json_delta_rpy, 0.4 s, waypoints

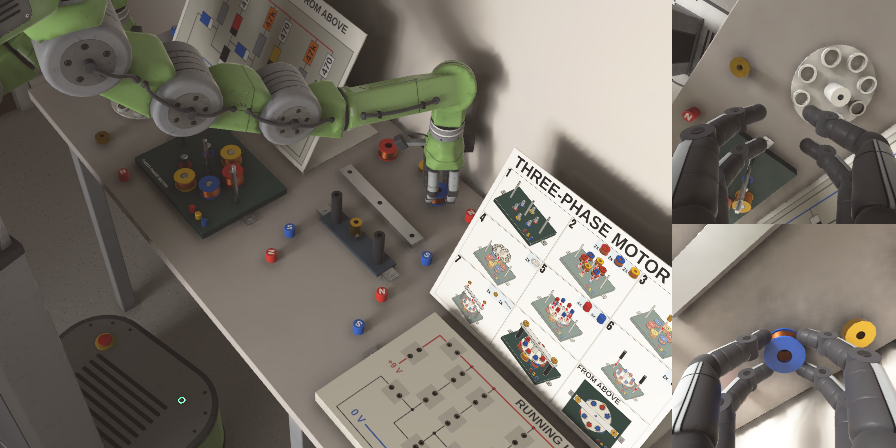R 583 -467 805, 0 0 -100, 77 63 0, 23, tips 18 -19 147, 18 20 146, -18 19 147, -18 -18 147. L 374 134 890, 0 0 -100, 89 46 0, 32, tips 19 24 146, 18 -24 146, -18 -25 146, -18 25 147. Base. Camera -427 -1011 2005, 52 40 -75, 62 -79 0

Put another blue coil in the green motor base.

{"right": {"position": {"x": 0.2, "y": 0.5, "z": 7.6}, "grip": 0.02, "thumb": {"thumb_x": 0.3, "thumb_y": 12.7, "thumb_z": -5.5}, "index": {"index_x": 0.0, "index_y": -17.0, "index_z": -6.3}, "middle": {"middle_x": 0.0, "middle_y": -18.1, "middle_z": -7.6}, "ring": {"ring_x": 0.0, "ring_y": 17.2, "ring_z": -7.2}}, "left": {"position": {"x": 0.2, "y": 0.0, "z": -0.1}, "thumb": {"thumb_x": -0.1, "thumb_y": -0.5, "thumb_z": 0.0}, "index": {"index_x": 0.0, "index_y": -0.3, "index_z": 0.1}, "middle": {"middle_x": 0.0, "middle_y": -0.1, "middle_z": 0.0}, "ring": {"ring_x": 0.0, "ring_y": 0.3, "ring_z": 0.1}}, "base": {"forward": 0.2, "left": -0.1, "turn_left": 0.0}}
